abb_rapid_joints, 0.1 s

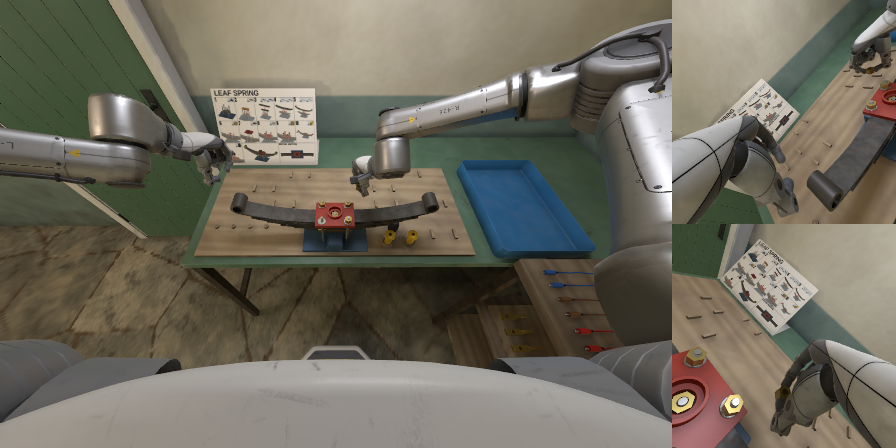R joints 91 46 -102 100 -130 46 -100, 636 -77 166, 4 0 -100, 96 29 4, 5, tips 17 36 122, 19 66 123, 7 48 68, -12 46 60. L joints 101 87 -122 131 43 -33 71, 574 300 278, 0 0 -100, -94 34 0, 11, tips 16 -31 122, 18 -71 123, 7 -47 80, -11 -43 71. Torso joints 805. Base. Head 0 55. Camera 128 1 692, 57 0 -82, 0 -100 0
T_ROB_R: MoveAbsJ [90.8,46.2,-102.0,100.3,-130.4,45.8,-100.1], vmax, fine, tool0;
T_ROB_R: g_MoveTo 5.0;
T_ROB_R: Set_thumb [17.3,35.9,122.1];
T_ROB_R: Set_index [19.2,66.0,123.2];
T_ROB_R: Set_middle [7.0,48.3,67.8];
T_ROB_R: Set_ring [-11.6,46.4,60.0];
T_ROB_L: MoveAbsJ [100.6,87.2,-122.3,131.5,43.2,-33.2,70.8], vmax, fine, tool0;
T_ROB_L: g_MoveTo 11.5;
T_ROB_L: Set_thumb [16.5,-31.2,122.3];
T_ROB_L: Set_index [18.2,-70.8,123.4];
T_ROB_L: Set_middle [6.6,-46.9,79.7];
T_ROB_L: Set_ring [-10.7,-43.1,71.0];
Set_torso [804.9];
Set_base [0.0,0.0,0.0];
Set_head [-0.1,54.9];

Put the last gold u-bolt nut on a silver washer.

T_ROB_R: MoveAbsJ [92.8,44.5,-100.3,105.0,-130.3,49.7,-98.0], vmax, fine, tool0;
T_ROB_R: g_MoveTo 0.0;
T_ROB_R: Set_thumb [18.2,45.6,119.1];
T_ROB_R: Set_index [20.5,56.9,119.5];
T_ROB_R: Set_ring [-11.6,46.4,59.9];
T_ROB_L: MoveAbsJ [100.6,87.2,-122.2,131.5,43.2,-33.2,70.8], vmax, fine, tool0;
T_ROB_L: g_MoveTo 11.7;
T_ROB_L: Set_thumb [16.2,-31.4,122.2];
T_ROB_L: Set_index [18.1,-69.9,123.7];
T_ROB_L: Set_middle [6.6,-46.8,79.2];
T_ROB_L: Set_ring [-10.7,-43.0,71.0];
Set_base [0.0,0.1,0.0];
